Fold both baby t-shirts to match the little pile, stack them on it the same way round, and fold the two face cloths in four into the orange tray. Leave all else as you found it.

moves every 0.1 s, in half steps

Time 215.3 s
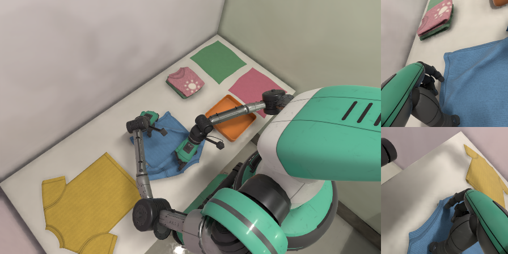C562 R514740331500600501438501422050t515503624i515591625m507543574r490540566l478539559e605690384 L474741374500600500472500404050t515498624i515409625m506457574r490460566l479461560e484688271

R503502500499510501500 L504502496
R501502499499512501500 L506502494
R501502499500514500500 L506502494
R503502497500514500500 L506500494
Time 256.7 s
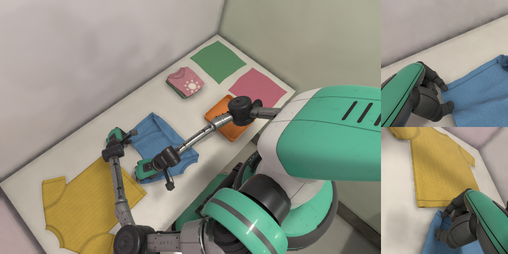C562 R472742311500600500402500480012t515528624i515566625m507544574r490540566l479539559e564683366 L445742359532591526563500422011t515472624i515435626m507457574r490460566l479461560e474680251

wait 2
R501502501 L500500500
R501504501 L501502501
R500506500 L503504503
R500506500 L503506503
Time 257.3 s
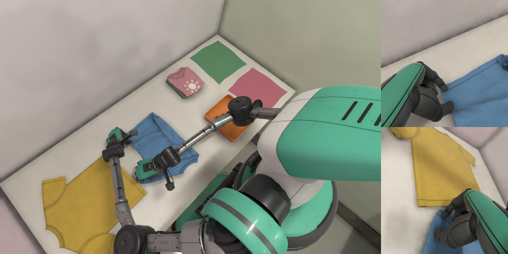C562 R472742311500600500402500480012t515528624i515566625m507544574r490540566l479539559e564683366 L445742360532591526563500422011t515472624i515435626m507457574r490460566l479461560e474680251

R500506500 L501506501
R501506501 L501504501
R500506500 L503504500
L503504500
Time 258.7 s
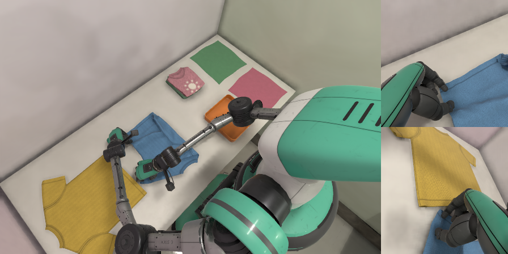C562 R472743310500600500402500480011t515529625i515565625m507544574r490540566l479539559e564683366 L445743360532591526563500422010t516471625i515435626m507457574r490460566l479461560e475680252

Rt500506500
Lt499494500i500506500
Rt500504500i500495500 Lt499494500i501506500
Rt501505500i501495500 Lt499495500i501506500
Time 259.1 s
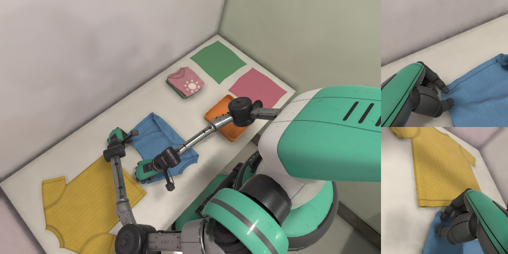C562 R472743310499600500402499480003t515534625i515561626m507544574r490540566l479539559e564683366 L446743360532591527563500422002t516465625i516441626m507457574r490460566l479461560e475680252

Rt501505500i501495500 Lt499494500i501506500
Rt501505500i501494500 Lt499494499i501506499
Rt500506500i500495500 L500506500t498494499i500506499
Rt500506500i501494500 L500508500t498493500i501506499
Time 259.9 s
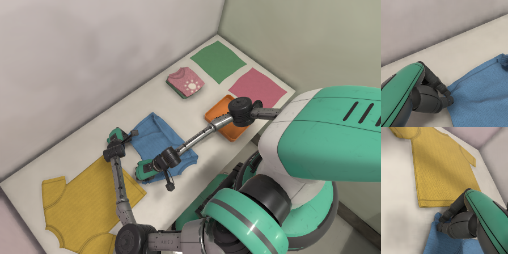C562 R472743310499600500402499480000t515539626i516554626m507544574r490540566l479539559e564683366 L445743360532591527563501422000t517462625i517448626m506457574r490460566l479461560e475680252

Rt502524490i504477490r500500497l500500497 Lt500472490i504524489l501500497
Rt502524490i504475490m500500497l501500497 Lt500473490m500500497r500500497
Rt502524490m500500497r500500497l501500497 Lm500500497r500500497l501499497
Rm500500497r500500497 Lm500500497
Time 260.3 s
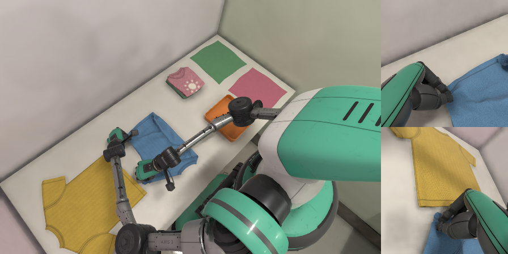C562 R472743310499600500402499480000t515539626i517553626m507544571r490540563l479539556e564683366 L445743360532591527563501422000t517458626i517447626m507456570r490460562l479461556e475680252

Rm500500497l500500498 Lm500500497r500500497
Rm500500497r500500497l500500498 Lm500500497r500500497l500500498
Rm500500497l500500498 Lm500500497l500500498
Rm500500497r500501497l500501498 Lm500500497r500499497l500500498
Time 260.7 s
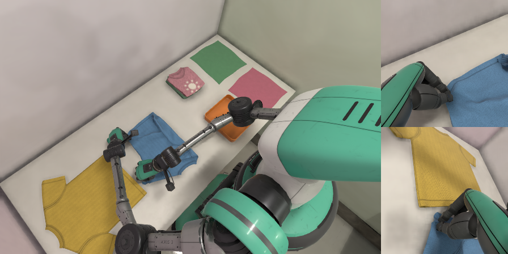C562 R472743310499600500402499480000t515539626i517553626m507544567r490540559l479539553e564683366 L445743360532591527563501423000t518457626i517447626m507456566r490460559l479460553e475680252

Rm500500497 Lm500500497l500499498
Rm500500497l500501499 L501506499497500500500m500499498
R500508503m500501498r499501499l500501499 L501508499r499499499
Lm500499499l500499499
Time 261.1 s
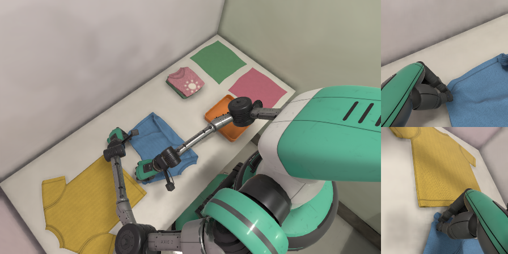C562 R472743310499600500402499480000t515539626i517553626m507544563r490541557l478541552e564683366 L446743360532591526563500423000t518457625i517447626m507456563r490459557l478459551e475680252

Ri503477490r500501499l500501499 Lr500498499
R501506501r500501499
hold
Rr500501499
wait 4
R500498503 L501502499499500501500
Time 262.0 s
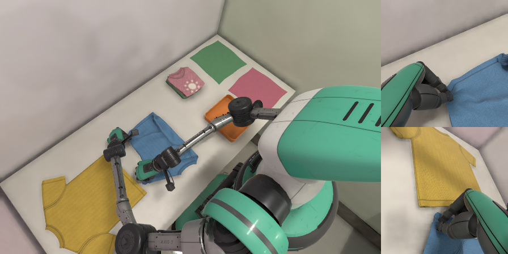C562 R472743310499600500402499480000t515540625i517554626m507545563r490543556l478542551e564683366 L446743360532591526563500423000t519457625i517447626m507455563r490457556l478458551e475680252

R501490504 L500498500497500503500
R502478507499500501500 L501494501494500506500
R504468507497500503500 L501488501493500507500
R507462510497500503500 L501482501493500507500
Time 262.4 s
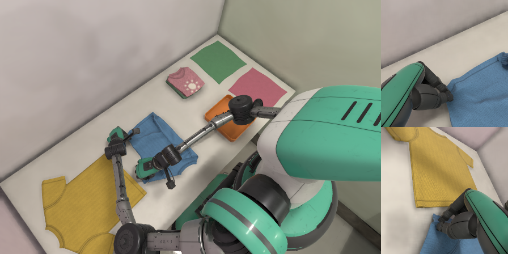C562 R472739311499600500402499480000t515540625i517554626m507545563r490543556l478542551e565682368 L446742360529593523563500423000t519457625i517447626m507455563r490457556l478458551e474680252

R510460510497500503500 L501482501493500507500i504525489
R513462512496500504500 L503484503490500510500
R516464515494500506500 L504484504489500512500
R517464519493500507500 L506484508488500513500
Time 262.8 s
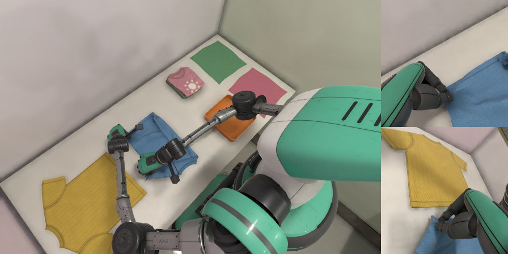C562 R475731314496600497402495480000t515540625i517554626m507545563r490543556l478542551e569681373 L446739360523596517564499423000t518457626i516448626m507455563r490457556l478458551e473678253

R520466522492500509500 L507484510488500513500
R524470524490500507500 L512486511488502513500
R526472525490500507500 L513488512488502513500
R527478526492500509500e542494535 L513490512486500514500
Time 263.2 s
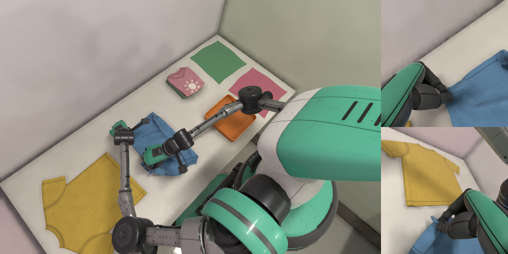C562 R479725319490599490402488481000t515540625i517554626m507545563r490543556l478542551e576681380 L447736362514599508563497423000t519457626i516448626m507455563r490457556l478458551e473678256

R527484526490500510500 L512492514486500514500
R530486529490500510500 L512494514485500516500
R532488531489500512500 L514496514485500516500
R533490532489500512500 L516496515485500516500
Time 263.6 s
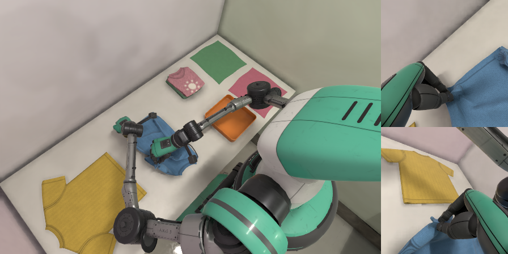C562 R484721325483597483404480482000t515540625i517554626m507545563r490543556l478542551e586681387 L449735365504600498564496423000t519457626i516448626m507455563r490457556l478458551e473677262

R533492532489498512500 L517496517485500516500
R532496531490498510500 L514498514485500516500
R532500531490500510500 L513500512485500516500
R530506529489500509500 L513502512486500514500
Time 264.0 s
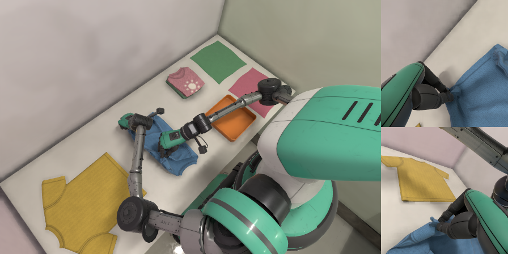C562 R490720331475594476406471484000t515540625i517553626m507545563r490543556l478542551e598681391 L452735367493599487565494424000t519457626i516448626m507455563r490457556l478458551e475677270

R530512529489500509500 L513504512486500514500
R530518532490500510500 L512506511486500514500
R530522529490500510500 L512508511486500514500
R529526528490500510500 L510506510488500513500
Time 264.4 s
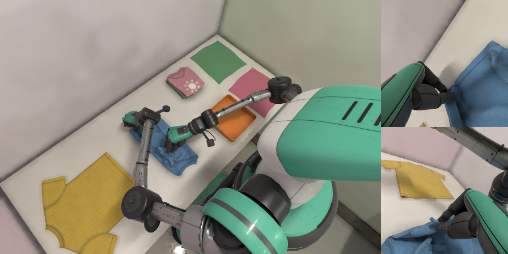C562 R496723337469590469408464486000t515540625i517553626m507545563r490543556l478542551e609680393 L454736369484596477565493425000t519457626i516448626m507455563r490457556l478458551e477677277

R527528526490500510500 L510506510488502516500
R523530525490500510500 L509508508489502514500
R522530524490500510500 L510510507488500513500e512494531
R519530521492500509500 L509510508488500513500
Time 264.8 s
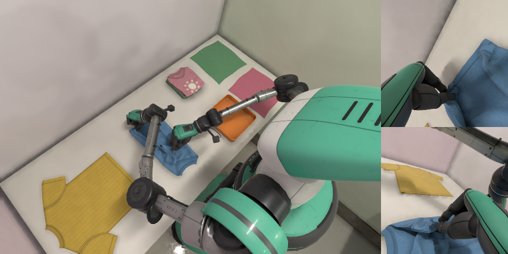C562 R501729342463585463411457489000t515540625i517553626m507545563r490543556l478542551e616678395 L455738371475592469566492425000t520457626i516448626m507455563r490457556l478458551e480677283

R520534519492500509500 L509510508489500512500
R517534517492502509500 L507512507490500510500
R513532515492502509500 L504510504490500510500
R510528510494500506500 L506508503492500509500
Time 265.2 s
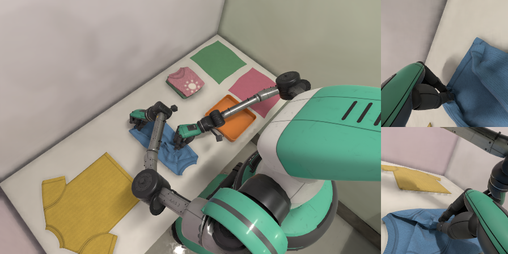C562 R504736345458581458413451492000t515540625i517553626m507545563r490543556l478542551e617676396 L456740372469587462566491426000t520457626i516448626m507455563r490457556l478458551e483677289

R507520507496500504500 L503506503496500507500
hold
R501504501 L500502500499500501500
hold
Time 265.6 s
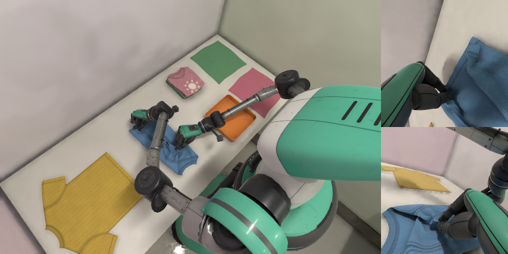C562 R505739346457579457414449493000t515540625i517553626m507545563r490543556l478542551e616675397 L457741373466585459567491426000t520457626i517448626m507455563r490457556l478458551e484677291

hold
hold
L501498499
hold
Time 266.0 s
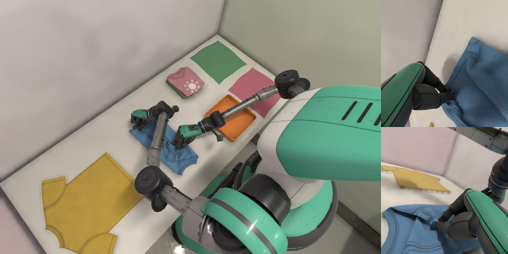C562 R505739346457579457414449493000t515540625i517553626m507545563r490543556l478542551e616675397 L457741373466585459567491426000t520457626i517448626m507455563r490457556l478458551e484677291

hold
hold
hold
hold
hold
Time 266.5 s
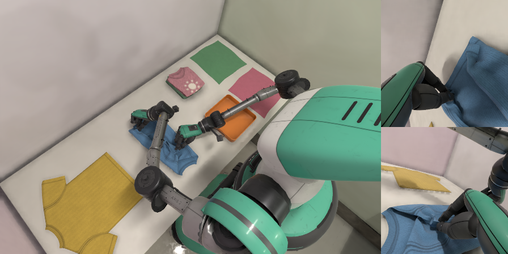C562 R505739346457579457414449493000t515540625i517553626m507545563r490543556l478542551e616675397 L457740372466585459567491426000t521457626i516448626m507455563r490457556l478458551e484677291

hold
hold
L500500500
hold
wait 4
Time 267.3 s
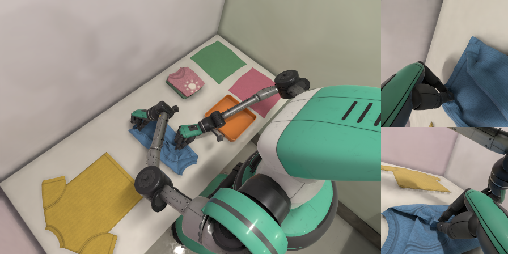C562 R505739346457579457414449493000t515540625i517553626m507545563r490543556l478542551e616675397 L457741372466585459567491426000t522457625i517448626m507455563r490457556l478458551e484677291

hold
hold
hold
hold
hold
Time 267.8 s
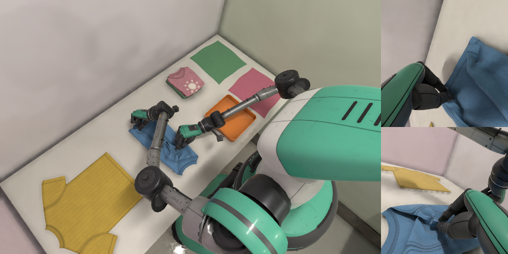C562 R505739346457579457414449493000t515540625i517553626m507545563r490543556l478542551e616675397 L457740372466585459567491426000t522457625i517448626m507455563r490457556l478458551e484677291

hold
hold
hold
hold
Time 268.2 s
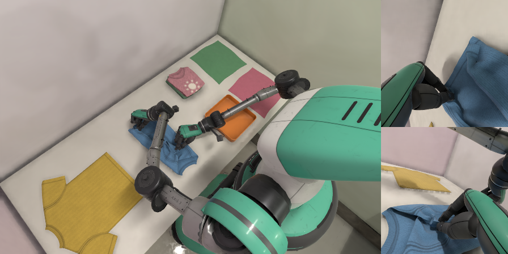C562 R505739346457579457414449493000t515540625i517553626m507545563r490543556l478542551e616675397 L457741372466585459567491426000t522457625i517448626m507455563r490457556l478458551e484677291

hold
hold
hold
hold
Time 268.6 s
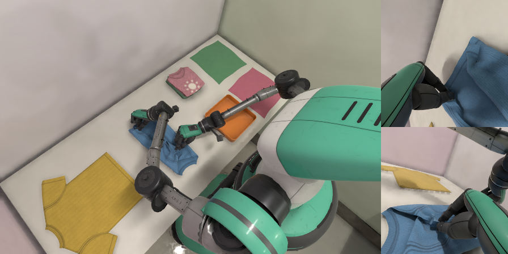C562 R505739346457579457414449493000t515540625i517553626m507545563r490543556l478542551e616675397 L457740373466585459567491426000t522456625i517448626m507455563r490457556l478458551e484677291

hold
hold
hold
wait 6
L501500501
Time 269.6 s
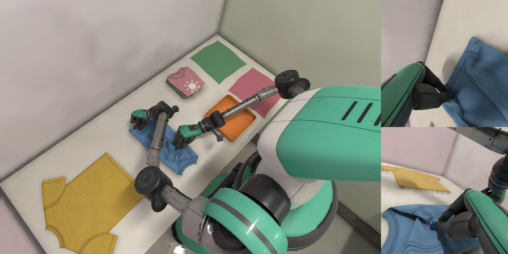C562 R505739346457579457414449493000t515540625i517553626m507545563r490543556l478542551e616675397 L457741372466585459567491426000t522456625i517448626m507455563r490457556l478458551e484677291

L504500504499500501500
L506500506
L507498507497500503500
L507498510497500503500
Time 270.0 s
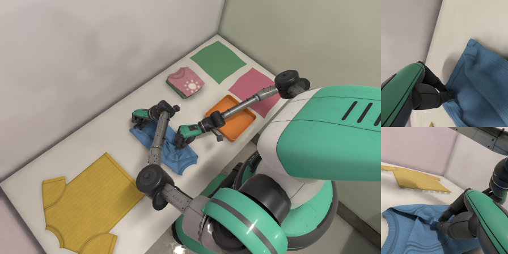C562 R505739346457579457414449493000t515540625i517553626m507545563r490543556l478542551e616675397 L458741373465584458567491426000t522456625i517448626m507455563r490457556l478458551e485677292

L509498511497500503500
L509500511497500503500
L510500510497500503500
L510498510497500503500
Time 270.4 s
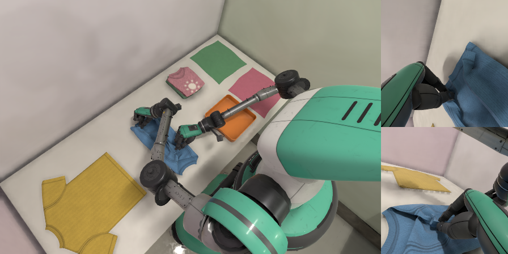C562 R505739346457579457414449493000t515540625i517553626m507545563r490543556l478542551e616675397 L459741376464582456567491426000t522456625i517448626m507455563r490457556l478458551e488676296

L509498508497500503500
L507500507
L504500504499500501500
L501500501
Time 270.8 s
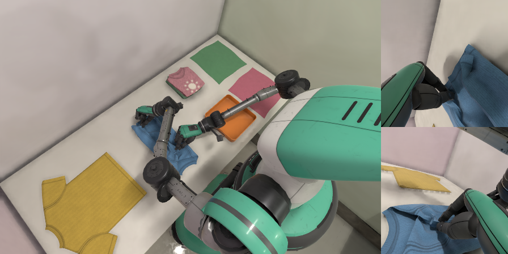C562 R505739346457579457414449493000t515540625i517553626m507545563r490543556l478542551e616675397 L461740377462581455567490427000t523456625i517448626m507455563r490457556l478458551e490676298

hold
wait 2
Rt502521491i503480491r500500501l500500501 Lt497481492i504520491m500500501r499500501l500500501
Rt501509496i501492496m500499505r500499504l501499503 Lt494495497i501505498m500501505r500501504l501502502
Rt500494498i499507499m500500506r500498508l501498507 Lt493508499i499492500m500501509r500502508l501502505
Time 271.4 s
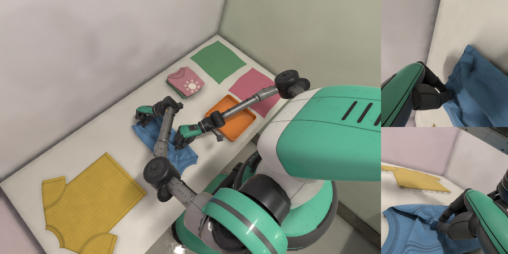C562 R505739346457579457414449493000t515540625i517555626m507544565r490542558l478541553e616675397 L461740377462581455567491427000t523456625i516448626m507456566r490458558l478459552e490676298

Rt500489499i498511499m500498508r500499506l500499505 Lt492514499i498486500m500499508r500501506l501502507
Rt500487500i498512499r500499503l500499503 Lt491517499i498486499m500500506r500501503l500501506
Ri499508500m500499504r500500502l500500502 Lt496512500i499491500m500501503r500500502
Rt500497500i500503500 Lt499505500i500497500m500501502r500500502l500500502
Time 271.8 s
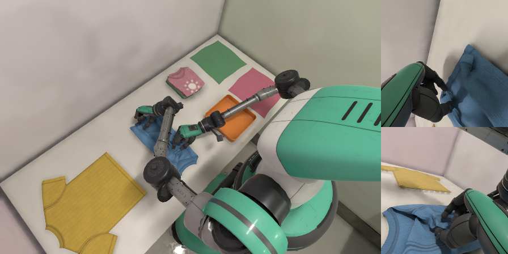C562 R505739346457579457414449493012t515528624i515566625m507543572r490541564l478540558e616675397 L461740377462581455567490427012t514473624i515434625m507456574r490459564l479461559e490676298

Rm499500502r500500502l500500502 Li500501500r500500502
Rt500501500i500499500m499501502r500500502 Lt501499500r500500502
Lr500501501
Rr500499501
hold
R504498504 L504498504
R510498510 L510498510
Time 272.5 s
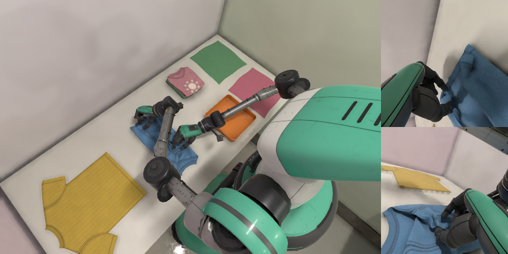C562 R505739346457579457414449493011t515528624i515565625m506544574r490540566l478540559e616674397 L461740377462581455567490427011t515472624i515435625m507456574r490460566l479461560e490676299

R519498518 L517496517
R527496524 L520494519
R529488528504500499500 L520486517504500496500
R529478525507500493500 L514478508511500488500
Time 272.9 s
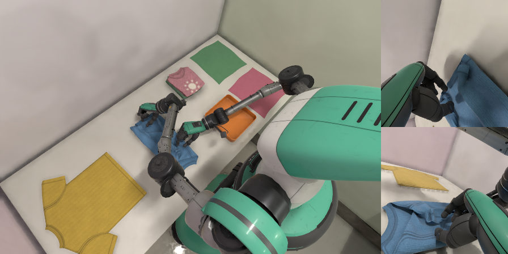C562 R510738351457580457414450493011t515528624i515565625m506544574r490540566l478540559e619670399 L465739381463582456567490426011t515472624i515435625m507456574r490460566l479461560e493676302

R526466522511500488500 L511466500518500481500
R522454521514500486500 L510458493522500477500
R519454515514500483500 L510456490522502477500e452496449
R517462514512502484500 L508462486519506477500
